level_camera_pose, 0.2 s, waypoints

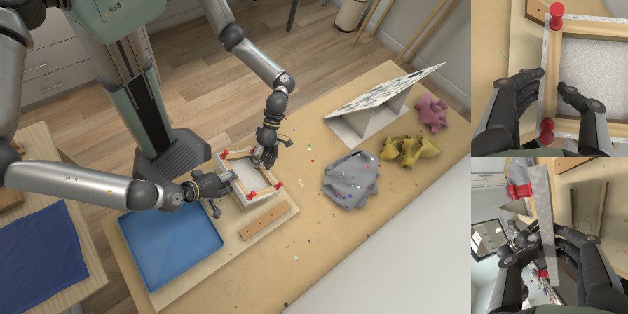R 27 740 294, 70 56 44, -51 83 -25, 12, tips 0 -15 144, 23 14 147, 0 14 146, -23 15 146. L 141 835 395, -16 74 -65, -70 -55 -45, 24, tips 0 20 143, 23 -17 145, 0 -22 146, -23 -22 147. Camera 1751, 5 89 45, 100 -5 0
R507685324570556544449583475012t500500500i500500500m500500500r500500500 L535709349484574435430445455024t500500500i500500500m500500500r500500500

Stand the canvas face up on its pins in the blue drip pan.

R507685324570556544450583475000t500529483i500481492m500482493r500483493 L535709349484575435430445455027t500501500i500498500m500498500r500498500
